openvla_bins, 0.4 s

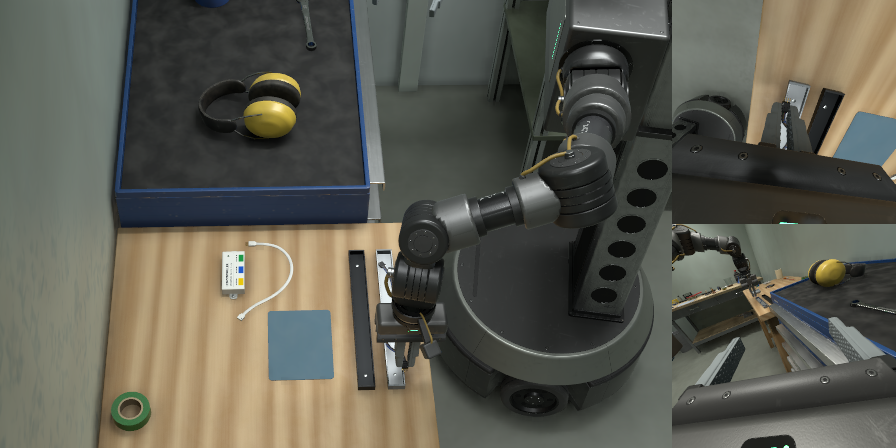R 140 -450 2290, -32 78 -54, -95 -25 20, 110. L 115 223 1865, -5 68 73, -100 1 -7, 9. Camera 1634, 3 -62 -78

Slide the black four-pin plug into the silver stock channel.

128 128 128 128 128 128 255 118 136 134 131 131 126 0
